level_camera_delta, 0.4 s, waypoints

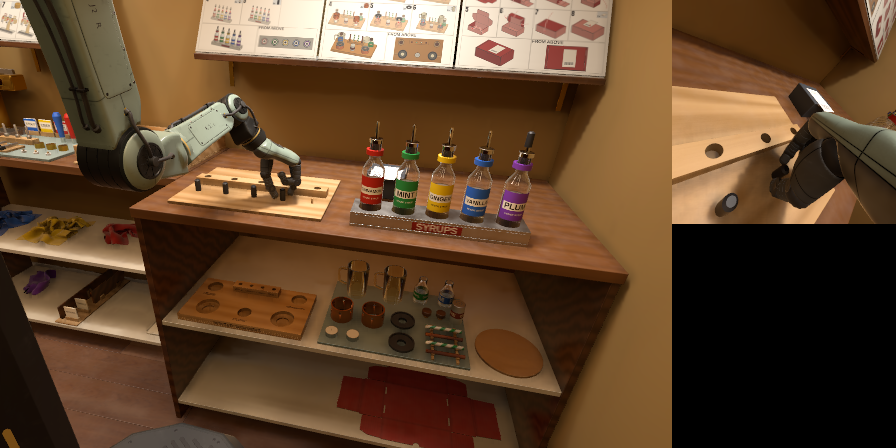R -131 402 994, 4 100 2, 90 -5 43, 13, tips 20 33 149, 20 79 150, 8 52 89, -13 48 80. Base. Camera 439, 2 45 89, 100 -4 0

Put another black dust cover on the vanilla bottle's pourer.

R500500500500500500490t500506500i501491500m500500499r500500500 B500500500
